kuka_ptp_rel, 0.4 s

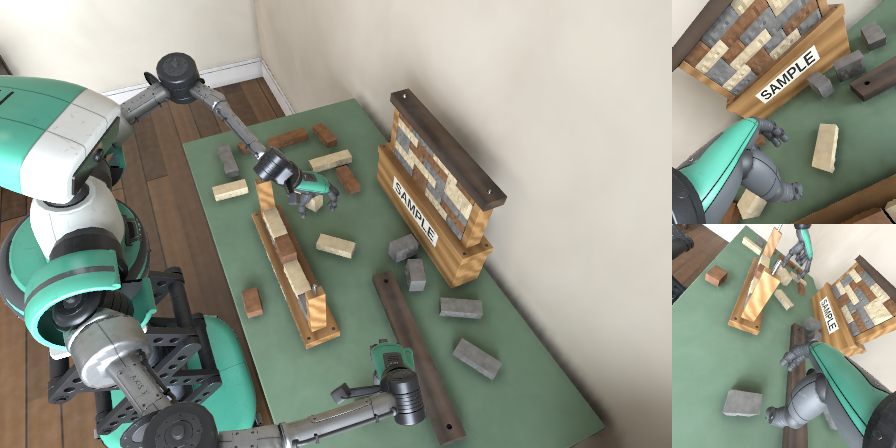R joints 111 76 -112 73 133 -74 -81, 493 -448 931, 0 0 -100, 36 93 0, 65, tips 14 7 124, 24 86 126, 6 86 126, -10 41 66, -21 39 60. L joints 110 27 -109 102 59 -68 85, 546 23 925, 0 0 -100, -100 0 0, 65, tips 15 -7 125, 24 -87 126, 6 -87 125, -10 -40 66, -21 -39 58. Torso joints 236. Base. Camera 277 -719 1837, 25 58 -78, 92 -40 0

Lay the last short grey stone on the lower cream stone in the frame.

R: PTP_REL {A1 -7.20, A2 -4.59, A3 0.18, A4 -8.95, A5 3.47, A6 -7.03, A7 -19.03}
R: GRIP(64.8)
L: PTP_REL {A1 -1.77, A2 5.45, A3 0.72, A4 -10.89, A5 3.43, A6 7.39, A7 -14.71}
L: GRIP(65.0)
L: SET_little({little_x 0.0, little_y 0.0, little_z 1.2})
SET_torso({t1 1.0})
